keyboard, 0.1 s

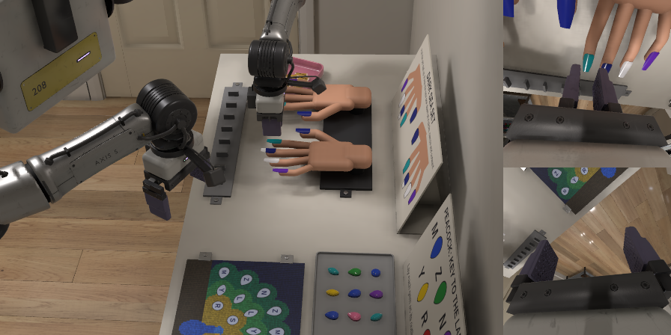R -178 957 1003, 0 100 0, -58 0 -81, 94. L -26 1136 1380, 0 100 0, -10 0 -100, 21. Base. Camera 1232, -4 67 74, 100 6 0

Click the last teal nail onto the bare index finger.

L> a11 r20 w2 z39
